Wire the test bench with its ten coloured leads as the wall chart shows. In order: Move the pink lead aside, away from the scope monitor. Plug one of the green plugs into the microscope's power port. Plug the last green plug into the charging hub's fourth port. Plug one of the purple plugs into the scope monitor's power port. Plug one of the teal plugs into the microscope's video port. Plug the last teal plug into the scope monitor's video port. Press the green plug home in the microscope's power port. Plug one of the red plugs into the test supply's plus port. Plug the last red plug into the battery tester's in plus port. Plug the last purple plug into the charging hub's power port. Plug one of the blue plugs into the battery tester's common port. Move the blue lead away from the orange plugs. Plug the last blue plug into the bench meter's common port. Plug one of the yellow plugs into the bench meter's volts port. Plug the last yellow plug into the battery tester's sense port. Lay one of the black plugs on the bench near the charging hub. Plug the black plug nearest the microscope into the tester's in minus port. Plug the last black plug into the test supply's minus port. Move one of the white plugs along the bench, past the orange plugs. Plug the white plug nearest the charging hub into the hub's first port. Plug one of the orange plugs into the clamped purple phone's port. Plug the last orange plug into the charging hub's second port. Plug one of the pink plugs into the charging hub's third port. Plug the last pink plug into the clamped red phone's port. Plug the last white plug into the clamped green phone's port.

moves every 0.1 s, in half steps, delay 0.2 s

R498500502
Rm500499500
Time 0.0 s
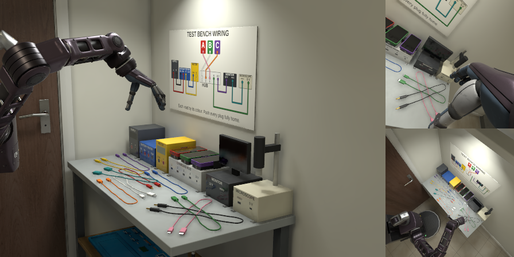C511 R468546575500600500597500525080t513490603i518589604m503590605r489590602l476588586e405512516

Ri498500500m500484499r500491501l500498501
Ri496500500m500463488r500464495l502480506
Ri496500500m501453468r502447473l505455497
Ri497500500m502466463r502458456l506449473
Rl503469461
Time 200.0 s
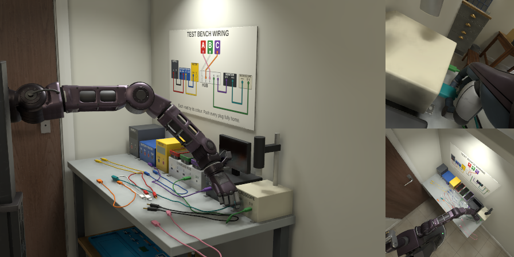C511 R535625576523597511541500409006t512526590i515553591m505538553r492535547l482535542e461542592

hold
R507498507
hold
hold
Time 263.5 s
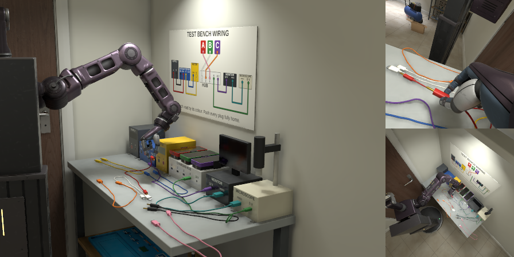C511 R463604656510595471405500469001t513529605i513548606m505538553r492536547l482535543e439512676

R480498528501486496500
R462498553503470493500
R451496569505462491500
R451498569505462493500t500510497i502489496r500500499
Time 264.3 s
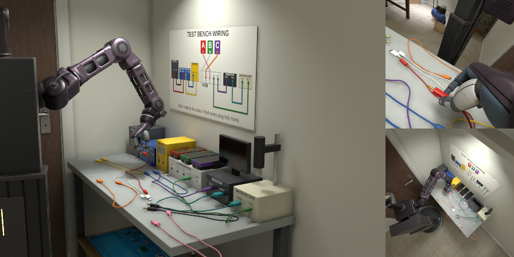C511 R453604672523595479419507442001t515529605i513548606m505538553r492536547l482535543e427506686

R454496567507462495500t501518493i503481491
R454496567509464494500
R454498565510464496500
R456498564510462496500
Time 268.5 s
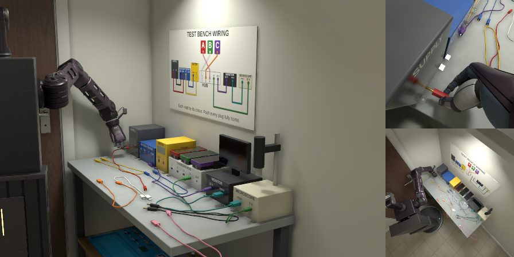C511 R421620755507587549546540421002t514528605i514547606m505538553r492536547l482535543e375529712

hold
R500498500502502500500t502511496i501490496
R502498502
R504498501500504500500m500500499
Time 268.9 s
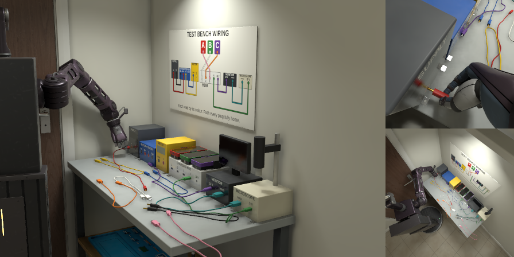C511 R422620756507587549546541421002t514528605i514547606m505538553r492536547l482535543e376529712

R507498503500504500500t503511497i502489496
R507498503500504500500t503513496i502487495
R507498505t504515495i503485494
R507500505500504500500t505517494i503483493
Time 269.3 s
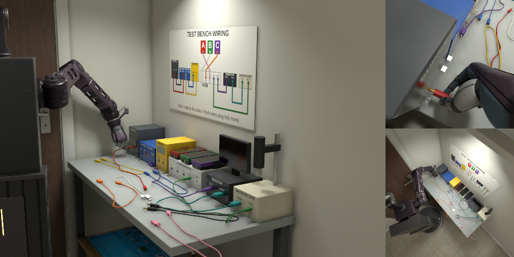C511 R422620756508587549544541420001t513529605i514548605m505538553r492536547l482535543e376530712

R507500505500504500500t505519493i503481491
R507498505502504498500t505521492i502478489
R507498505502504500500i503479490
R509498505502504500500
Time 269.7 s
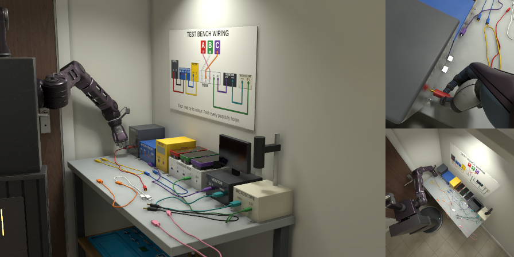C511 R423620757509587548542540419001t513529604i516547606m505538552r492536547l482535543e377531712

R509500505500504500500
R509500505
hold
Rt508521492
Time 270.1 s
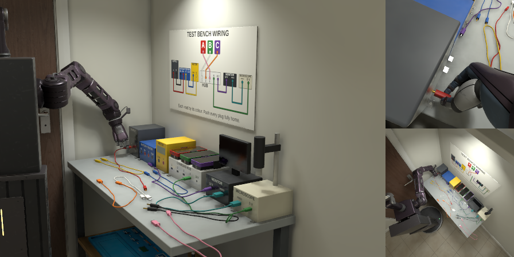C511 R424619758511587548540541418000t511530604i513547605m505538552r492536547l482535543e378532712

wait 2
R502500502t509525489i505476487
R500500498500500500500t508519492i504481491
Rt502507498i501493498
Rt499499500i500501500
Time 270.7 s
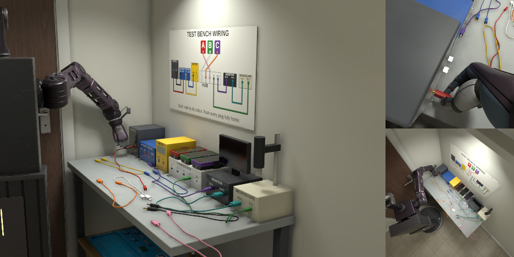C511 R424619758511587548540540418000t511530604i513547605m505538552r492536547l482535543e378532712

Rt499497500i499504500
Rt500495500i499505500
Rt501496500i499506500m500499504r500500501l500500502
Rt502497500i500504500r500498505l500499502
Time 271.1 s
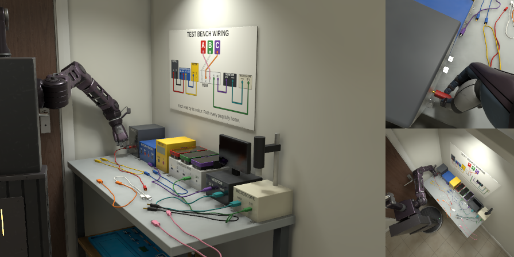C511 R424619758511587548540540418003t510527605i513549605m505538552r492536547l482535543e378532712

Rt502500500m500499506r500499504l500498505
R495498497t501501500m500500504l500499503
R491498493500494500500r500500502
R487500492500490500500i500499500m500500502l501500501
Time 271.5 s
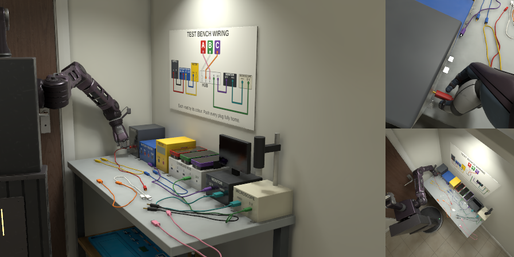C511 R424620758511587548540540418009t512523605i513554605m505537556r492535550l482534545e378532712

R482502491502488500500m500500502r500500502
R482502491502488500500r500500502l500500501
Rm500500502l500500501
R495498497500496500500l500500501
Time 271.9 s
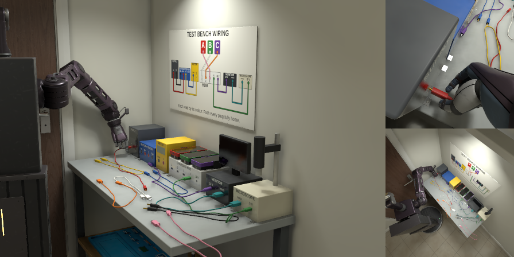C511 R422620757508587549544541420008t513524605i513554605m505536560r492534553l482533548e376530712

Rr500500501l500500501
Rt500506500i500495500r500499501l500500501
hold
Rt500506500i500494500
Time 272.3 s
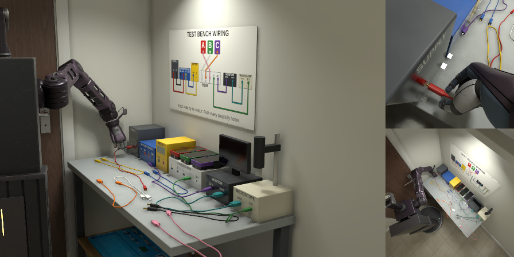C511 R420620756506587549547541422008t513524605i513554605m506536562r492534555l482533549e375529712

Rt500505500i501494500
Rt500505500i501494500
Rt500505499i501494499
Rt500506500i501493498
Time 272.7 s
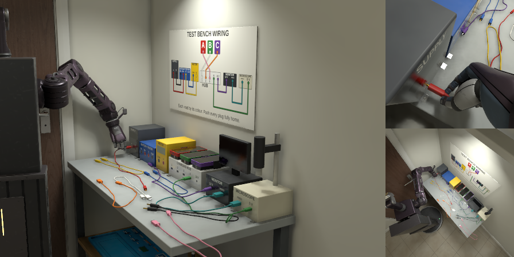C511 R420620756506587549547541422000t513531605i513548606m506536562r492534555l482533550e375529712

Rt500506500i501493498
Rt500507499
Rt501508497
Rt502517494i503485494m500500498r500501498l501500499
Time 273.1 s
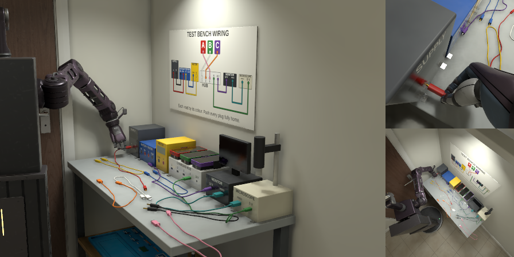C511 R420620756506587549547541422000t512533606i514546606m506536562r492533555l482533550e375529712

Rt502520493i503483493m500500497r500500497l501500498
R502498500t502521493i502482492
R507496503500502498500t501522492i501479491m500500497r500500498l501500498
R507498503500506500500t502523491i503477490r500500498l500500498
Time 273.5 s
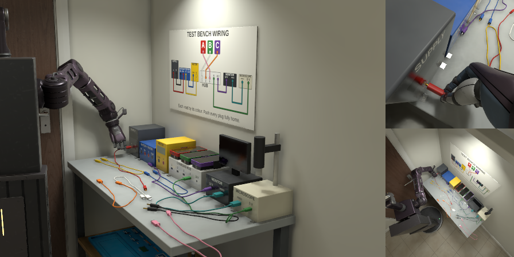C511 R420620756506587549547541422000t514535606i517545606m506536560r492534554l482533549e375529712

R506498501500508500500t504526489i505474488m500500497r500500498
R509498503502510500500t504529487i506472486r500500498l500500498
R511500506502510498500t504531486i506470484m500500497r500500498
R512500508502510498500t505532485i507469483r500500498l500501498
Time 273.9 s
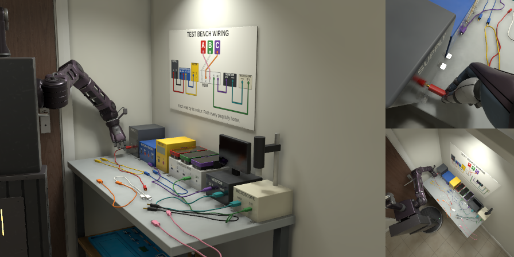C511 R421620756507587548545540420000t511535606i513546606m506537557r492534551l482533546e376530712

R513498508500508500500m500500498r500501498
R515498508500506500500m500500498
R515500506m500501498l500501499
R515500506r499501499
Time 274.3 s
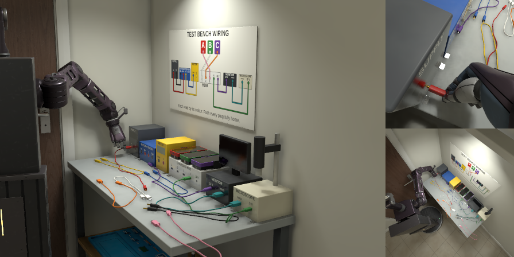C511 R421620757511587548540540418000t511536605i513547606m505537555r492534549l482534544e376532712

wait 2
Rr500501499
R515498506
hold
R515496506
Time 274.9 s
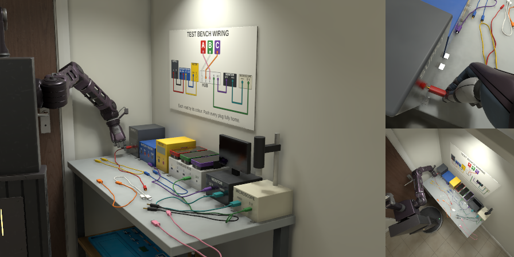C511 R421620757511587547538540417000t510537605i513547606m505538553r491535547l482535543e376532712

hold
R513496508
hold
R511496504
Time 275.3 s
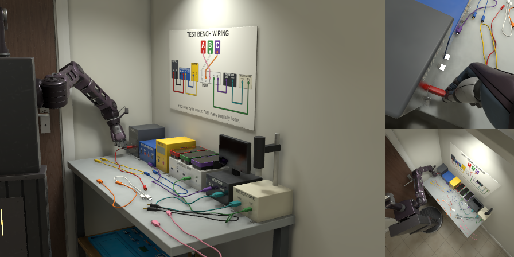C511 R422619757511587547538540417000t511537605i513547606m505538553r491536547l482535543e377532712

hold
R511498502
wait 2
R504498501
R500500498500500500500
Rt504521491i504477489m500499501r500500501l500500501
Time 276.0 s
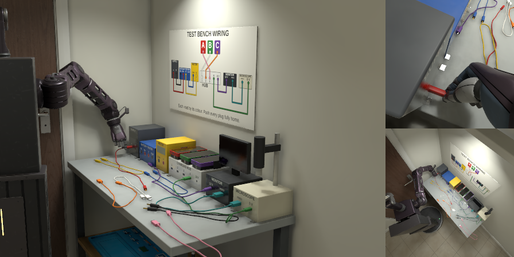C511 R422619757511587547538540417000t511537605i513547606m505538553r491536547l482535543e377532712

Rt502502498i501494497m500499503r500498505l500499503
R502498498t502489499i499507499m500499505l500499504
Rt502487499i499508499m500500505r500499506
Rt502486499i499510499m500500503r500500504
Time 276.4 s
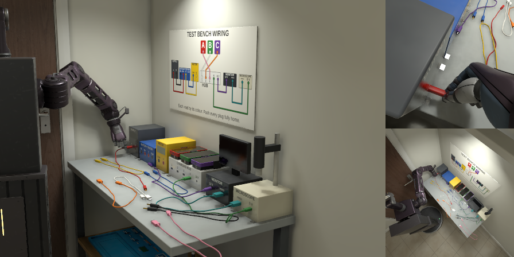C511 R422620757511588547538540417000t511536605i514547606m505537555r492535549l482534544e376532712

Rm500500502l500500501
Rt500498500i500502500m500500502r500500502l500500501
Rt500501501i500499501r500500501l500500501
Rm500500502l500500501
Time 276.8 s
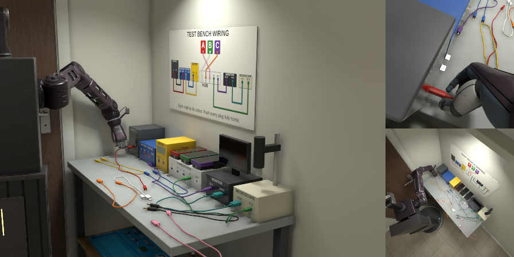C511 R422620757511587547538540417011t513523604i513555604m505537560r492534554l481534547e376532712

Rl501499502
Rt500501500
R498496498
R495486497
R493474493
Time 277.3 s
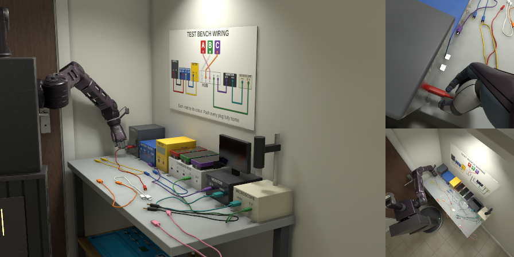C511 R422620757511587547538540417010t513523605i513555606m506537562r492534555l482533549e376532712

R486464490500496500500
R479458485500494500500
R466450479500488500500
R457444473500484500500
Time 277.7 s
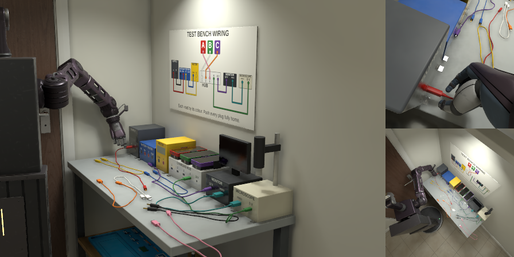C511 R421616757511587547538540417009t513524605i513555606m506537562r492534556l482533550e374527711

R452444470500482500500
R455448471500484500500
R472466480500490500500
hold
